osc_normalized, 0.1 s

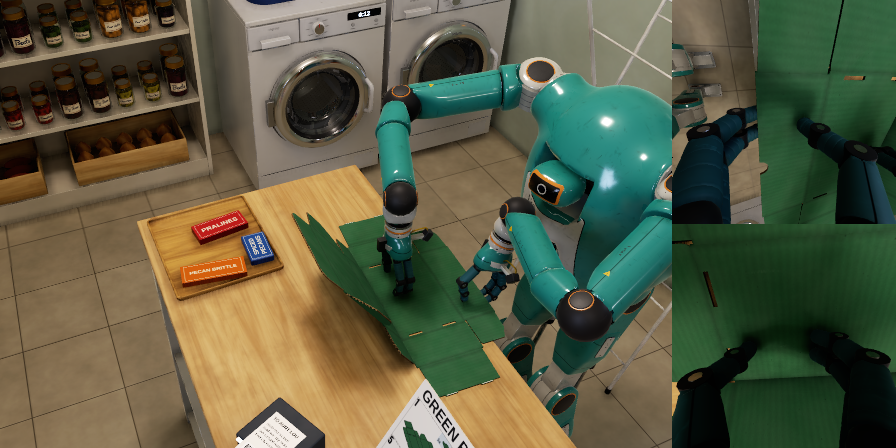R 472 -84 869, 0 1 -100, 7 100 1, 59, tips 0 -40 145, 12 37 146, -12 36 146. L 330 32 859, 31 -2 -95, 95 -6 31, 36, tips 0 23 143, 12 -30 147, -12 -30 147. Base. Camera 1083 926 2044, -32 -69 -65, -91 41 0

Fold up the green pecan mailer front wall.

[0.000, 0.000, 0.000, 0.000, 0.000, 0.000, 0.03, 0.000, 0.006, 0.004, 0.000, 0.000, 0.000, 0.000, 0.000, 0.000, 0.001, 0.001, 0.037, 0.001, 0.004, 0.004, 0.34, 0.000, 0.011, 0.000, 0.000, 0.000, 0.000, 0.000, 0.000, 0.000, 0.000, 0.000, 0.000]
